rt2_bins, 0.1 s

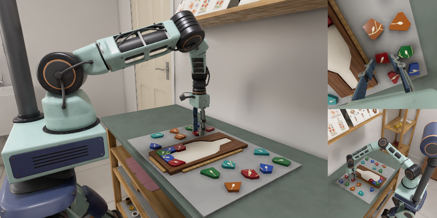R 602 148 38, 0 0 -100, 15 99 0, 54. Base. Camera -7 -606 419, 46 84 -27, 87 -49 -3

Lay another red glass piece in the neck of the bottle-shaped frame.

0 128 128 128 128 128 128 187 128 128 128
